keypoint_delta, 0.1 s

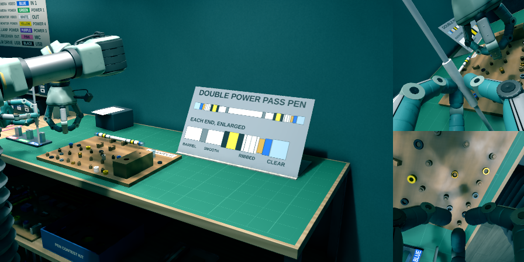R -417 348 1134, 0 100 0, -65 0 -76, 19, tips 0 -18 133, 15 9 133, -15 9 133. L -540 309 1209, 100 2 2, 2 0 -100, 5, tips 0 15 147, 6 -6 143, -5 -6 143. Base. Camera 446, 0 29 96, 100 0 0

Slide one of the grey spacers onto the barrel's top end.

R480538518499500507500501495t500500500i500500500m500500500 L475509512501499505501499495t500480489i485512488m515512488 B500500500
